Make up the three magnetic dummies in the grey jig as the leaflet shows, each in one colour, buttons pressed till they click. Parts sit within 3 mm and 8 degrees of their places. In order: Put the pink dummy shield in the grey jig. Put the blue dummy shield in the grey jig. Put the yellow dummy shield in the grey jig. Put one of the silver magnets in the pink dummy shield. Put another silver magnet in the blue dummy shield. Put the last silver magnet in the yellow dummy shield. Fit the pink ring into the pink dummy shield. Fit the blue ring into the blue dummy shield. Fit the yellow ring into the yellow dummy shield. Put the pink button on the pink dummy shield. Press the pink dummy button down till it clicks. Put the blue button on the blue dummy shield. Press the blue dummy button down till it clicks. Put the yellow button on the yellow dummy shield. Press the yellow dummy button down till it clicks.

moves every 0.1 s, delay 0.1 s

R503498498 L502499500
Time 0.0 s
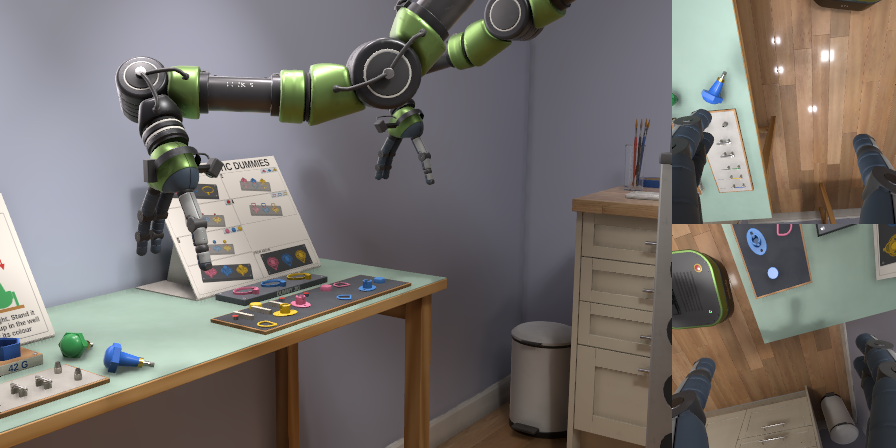C510 R540550737500600500434500575126t500425646i512574647m488574647e594464701 L444557549500600500566500425126t500575645i512426647m488426647e518495570

hold
hold
R504498499
hold
hold
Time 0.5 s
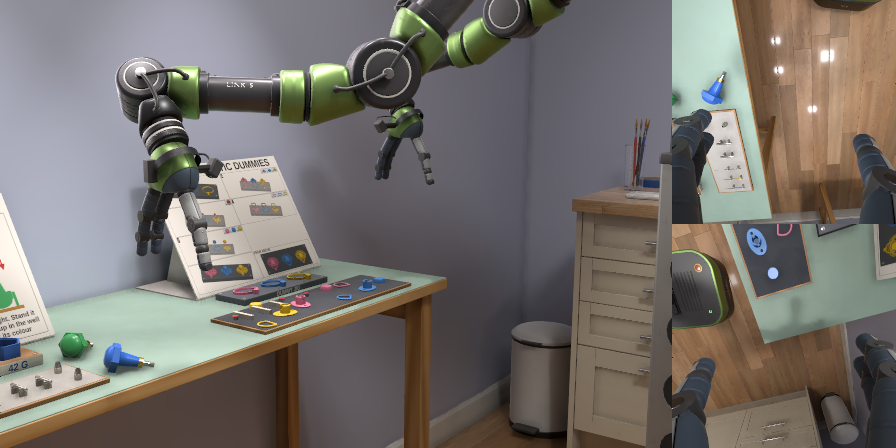C510 R540550737500600500434500575126t500425646i512574647m488574647e593463701 L444557549500600500566500425126t500575645i512426647m488426647e518495570

hold
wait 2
R504499500501501501500t500501500i500499500m500499500 L502498501
R504501508503503504500t500509500i500491500m500491500 L502498506500501502500
R506504516505506506500t500512500i500488500m500488500 L503497513500503504500
R507504516504506506500t500511500i500489500m500489500 L505496523499505507500
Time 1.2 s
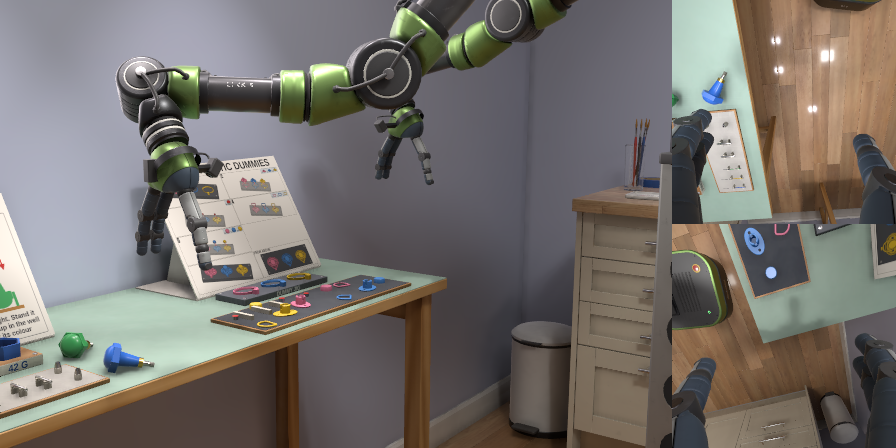C510 R540550738499600501435498576126t500427646i512571647m488571647e595466700 L444557549500600500566500425126t500575645i512426647m488426647e519495570

R506502510t500510499i500490499m500490499 L508495528499507509500
R504500503501502502500t500511500i500489500m500489500 L507496522
Rt500511500i500489500m500489500 L504498511
Rt500512500i500488500m500488500
Rt500511498i500489497m500489497
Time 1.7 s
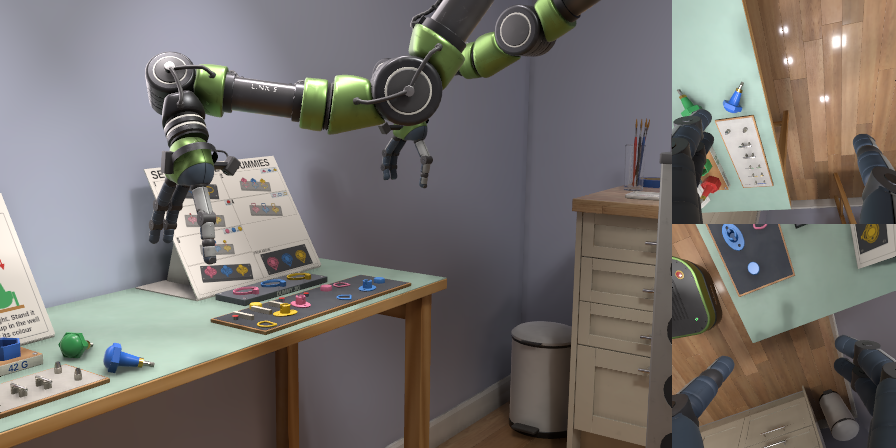C510 R541551743494600505439492579091t500445646i512553647m488553647e599472700 L445555558490600499560505420126t500575645i512426647m488426647e527501575

Rt500511494i500489493m500489493
Rt500512488i500488487m500488487
Rt500512487i500490489m500490489
Rt500509498i500495499m500495499 L503498501
Rt500501497i500499497m500499497 L504497501
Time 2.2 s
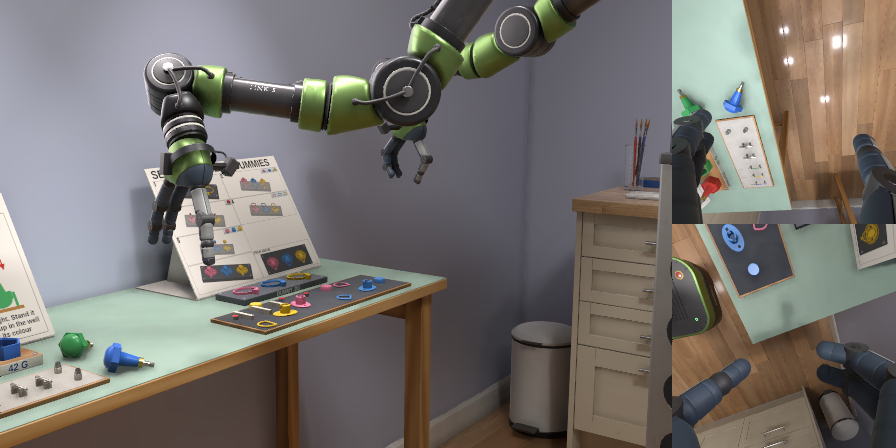C510 R541551742494600505439492579054t500464636i512534636m488534636e599472700 L445556558490600499560505420126t500575645i512426647m488426647e527501575

Rt500503499i500497499m500497499
Rt500514492i500488494m500488494
Rt500501495i500498496m500498496
Rt500504498i500497499m500497499
Rt500495500i500503499m500503499
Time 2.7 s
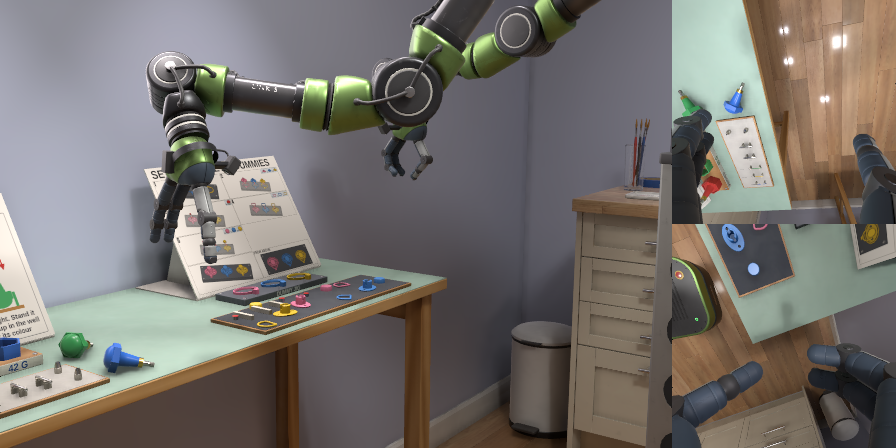C510 R541551742494600505439492579034t500475630i512526632m488526632e599472700 L446555559490600499560505420126t500575645i512426647m488426647e527501575

Rt500496500i500503499m500503499
hold
hold
R501501509504503504500 L500498503500502503500
R502504519508507509500 L499498508500505506500
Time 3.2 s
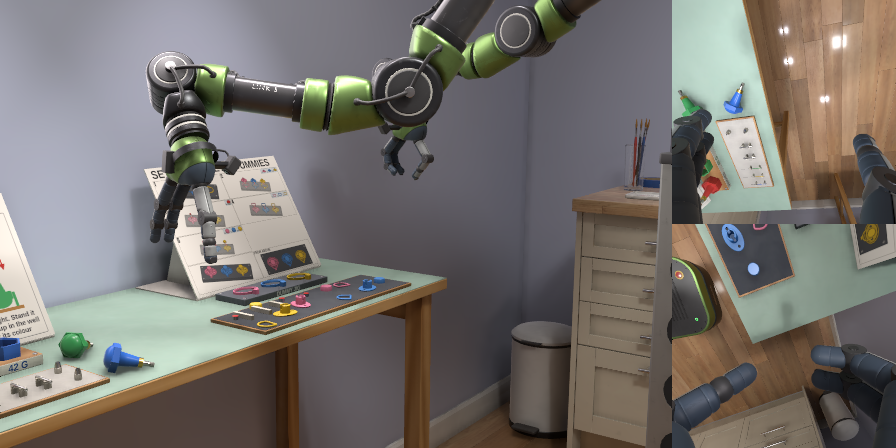C510 R541551742494600505439492579045t500468630i512530631m488530631e599472700 L446555559490600499560505420126t500575645i512426647m488426647e527501575

R513507529511512514500 L502497517500507509500
R527510533513517517500 L506496524499509511500
R546512527512520516500 L514495528500509510500
R562513515509522513500 L520494530500508509500
R571513501506521510500 L525495529501507507500
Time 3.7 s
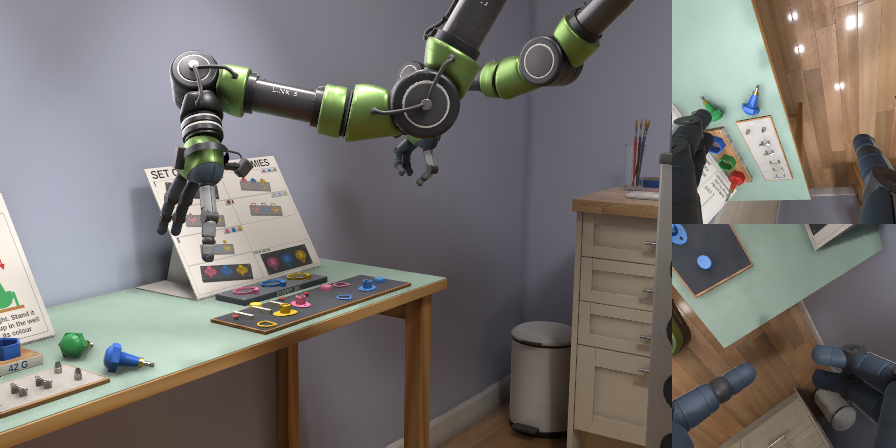C510 R548555754478595523459470586045t500468630i512531630m488531630e615490695 L446554566478598500551512414126t500575645i512426647m488426647e536506577

R573513490504520508500 L527496528501507506500
R571512480503518507500 L529497526501507505500
R569512474501517505500 L530497525501507504500
R566511468499517504500 L532497524500507504500
R564511464498516502500 L533496522501507504500
